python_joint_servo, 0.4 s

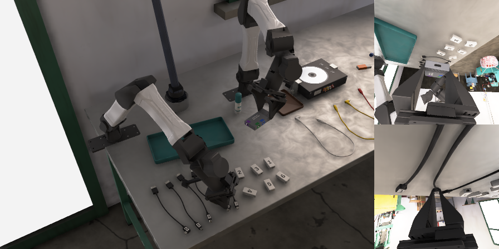R joints 22 38 84 21 76 -19, 544 -77 14, 45 44 -78, -71 70 -1, 13. L joints 12 -1 98 63 61 -61, 370 183 161, 18 -54 -82, 97 22 7, 49. Camera 1173 -442 1056, -67 28 -68, 43 90 -6
right.servo_j([0.379, 0.662, 1.471, 0.370, 1.322, -0.329])
right.gripper.move(0.013)
left.servo_j([0.211, -0.011, 1.714, 1.102, 1.058, -1.069])
left.gripper.move(0.049)

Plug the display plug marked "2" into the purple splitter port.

right.servo_j([0.339, 0.714, 1.355, 0.585, 1.091, -0.712])
right.gripper.move(0.003)
left.gripper.move(0.039)
